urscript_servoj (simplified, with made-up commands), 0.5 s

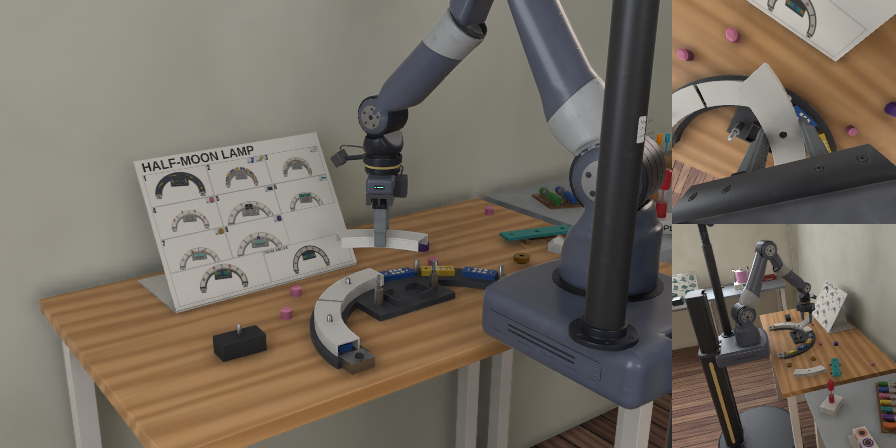R joints -21 38 98 1 44 -29, 446 148 106, 0 1 -100, 75 -66 -1, 43. Torso joints 581. Base. Camera -697 984 612, 80 -51 -32, -55 -84 -1
servoj([-0.3584, 0.6599, 1.7103, 0.0193, 0.7710, -0.4989])
rq_move(154)
set_torso([0.581])
set_base([0.000, 0.000, 0.0000])

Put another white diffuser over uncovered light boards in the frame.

servoj([-0.1870, 0.7056, 1.8156, 0.0044, 0.6263, -0.9848])
rq_move(163)
set_base([0.000, 0.000, 0.0001])
